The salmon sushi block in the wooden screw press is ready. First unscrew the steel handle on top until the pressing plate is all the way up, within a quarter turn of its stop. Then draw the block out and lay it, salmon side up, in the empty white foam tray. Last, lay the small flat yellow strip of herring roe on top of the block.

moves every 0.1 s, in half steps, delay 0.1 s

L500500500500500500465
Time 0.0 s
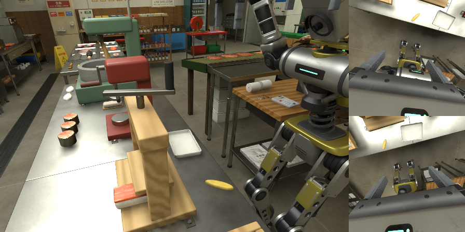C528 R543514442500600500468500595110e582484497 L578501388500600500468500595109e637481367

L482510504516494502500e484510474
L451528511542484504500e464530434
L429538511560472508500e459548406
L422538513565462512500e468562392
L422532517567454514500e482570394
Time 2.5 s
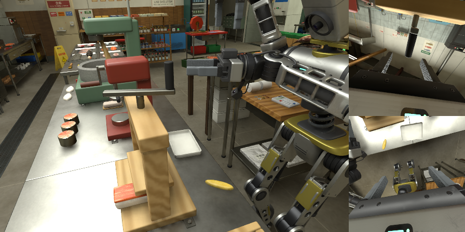C528 R543514442500600500468500595110e582484497 L501532386400500501499500400075e601547330

L436502498
L446500499
L464498501500500502460
L482498500500500502460
L494500499500500500465
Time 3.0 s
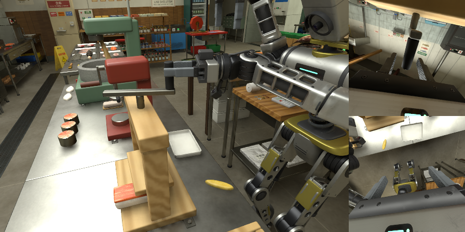C528 R543514442500600500468500595110e582484497 L490532386400500500500500400035e595547335

hold
hold
hold
L498500520500504500495
L494500544500508500500
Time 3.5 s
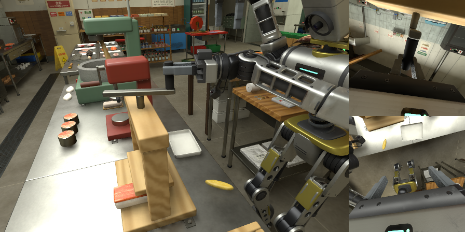C528 R543514442500600500468500595110e582484497 L490533388400500501499500400024e594547336

L477500570500512500500
L460500583500514500500
L440500579500514500500
L425500565500512500500
L416500542500508500506
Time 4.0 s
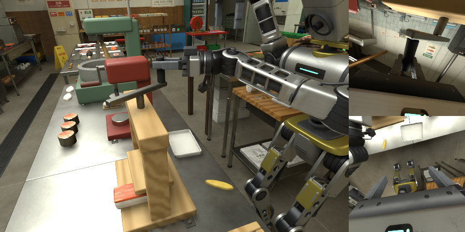C528 R543514442500600500468500595110e582484497 L478533404400501510490500400024e584546350

L410500521500504502505
L410500493500498500500
L418502472500494500500
L432502451500490500500
L444502434500488500500
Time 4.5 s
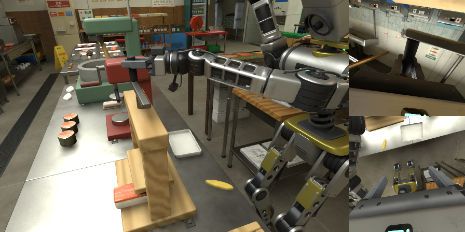C528 R543514443500600500468500595110e582484497 L456532405401500510490500401024e577543371

L459502420500486500500
L474502411500486498500
L487500404500486498500
L496498413500488500500
L505496428500490500500
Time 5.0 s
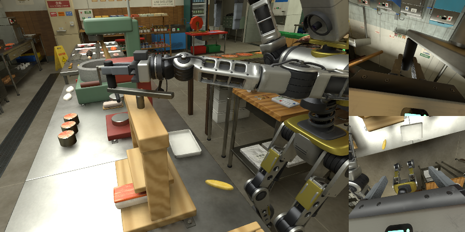C528 R542514442500600500468500595110e582484497 L449533387400500501499500400024e576542380

L508498434500490500500
L514498435500490500500
L522498434500492500500
L532498435500490500500
L545498434500490500500
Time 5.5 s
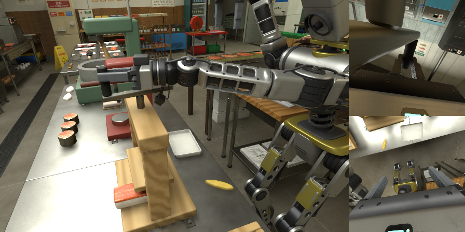C528 R543514442500600500468500595110e582484497 L453533373400500493507500400024e578543365

L562498442500492500500
L575498451500492500500
L587498470
L593498493
L593498519500502500500
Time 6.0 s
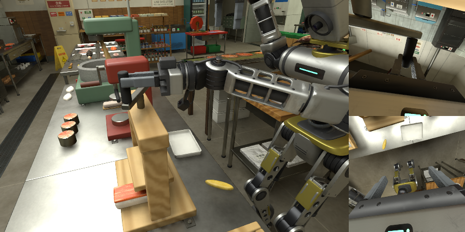C528 R542514442500600500468500595110e582484497 L475533364401500487513500401024e591545340

L586498544500506500500
L572498571500512500500
L556498592500518500500
L531500614500524502500
L506500629500530502500
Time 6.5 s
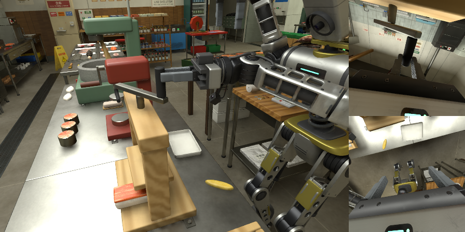C528 R544513441500600500468500595110e582484497 L492532379400500495505500400024e597546333

L477502636500528500500
L455504610500520498500
L442504585500518500500
L431502568500514500500
L421502551500508500500
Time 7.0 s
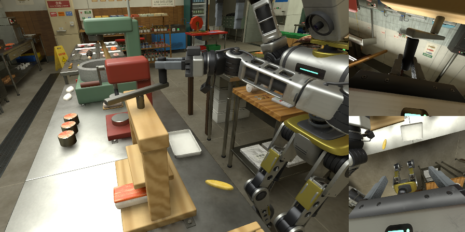C528 R543514442500600500468500595110e582484497 L481532403400500509491500400024e585545348

L412502534
L411502508
L413502486500498500500
L421504462500494498500
L435504444500490498500
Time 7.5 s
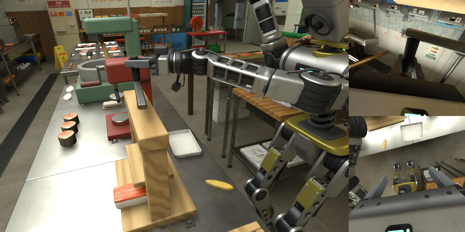C528 R543514442500600500468500595110e582484497 L456532405401500511489500401024e577543369

L453504429500486500500
L466504418500486500500
L479502408500486500500
L491500405500486498500
L501498408500486498500
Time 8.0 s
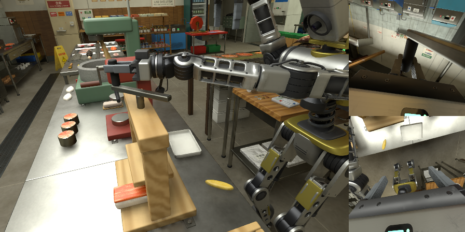C528 R542514443500600500468500595110e582484497 L449533392400500502498500400024e576541381

L507496424500490500500
L510498435500490500500
L516498437500492500500
L524498434500492500500
L537498431500490500500
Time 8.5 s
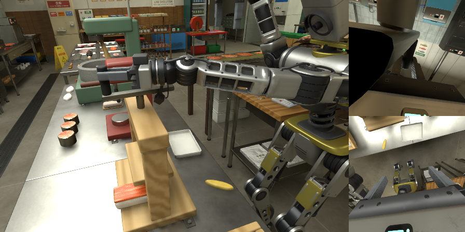C528 R543514442500600500468500595110e582484497 L453533374400500494506500400024e578542367

L554498435500490500500
L568498444500492500500
L580498461500494500500
L586498478e554502415
L577498495e544498438
